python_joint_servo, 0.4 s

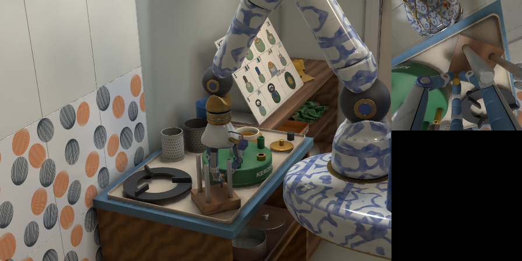R joints -16 21 -4 131 3 28 -25, 394 74 863, 0 0 -100, 82 57 0, 10, tips 0 -13 146, 11 6 146, -11 6 146. Torso joints 522. Base. Camera -292 1380 1610, 46 -80 -39, -88 -48 -6
arm.servo_j([-0.279, 0.373, -0.068, 2.278, 0.055, 0.489, -0.443])
arm.gripper.move(0.010)
arm.move_thumb(0.000, -0.013, 0.146)
arm.move_index(0.011, 0.006, 0.146)
arm.move_middle(-0.011, 0.006, 0.146)
torso.move(0.522)
base.move(0.000, 0.000, 0.000)

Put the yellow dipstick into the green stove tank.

arm.servo_j([-0.272, 0.293, -0.077, 2.252, 0.042, 0.595, -0.447])
arm.gripper.move(0.000)
arm.move_thumb(0.000, -0.001, 0.140)
arm.move_index(-0.005, -0.003, 0.137)
arm.move_middle(0.005, -0.002, 0.137)
